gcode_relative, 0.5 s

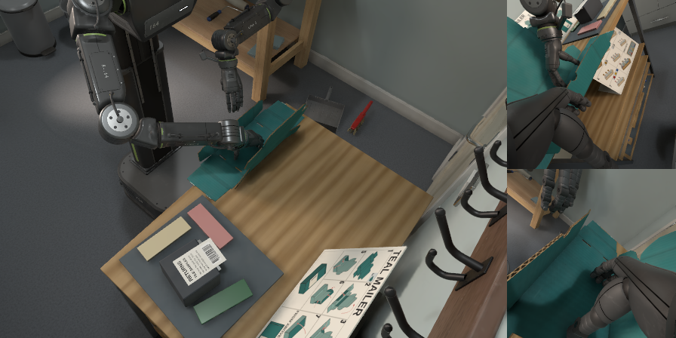R 469 -35 838, -2 0 -100, 9 100 0, 75, tips 13 -5 105, 18 83 105, 4 83 105, -10 83 102, -24 83 88. L 292 72 868, -6 4 -100, -83 55 7, 81, tips 13 11 103, 18 -89 104, 4 -90 105, -11 -90 102, -24 -88 86. Base. Camera 928 -659 1868, -31 47 -83, 77 64 7

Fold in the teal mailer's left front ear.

T1 G91 G1 X0.0 Y0.2 Z-7.2 A0.0 B-0.2 C-0.1 S74.9
T2 G91 G1 X-0.8 Y0.0 Z0.3 A0.0 B-0.1 C0.1 S80.6
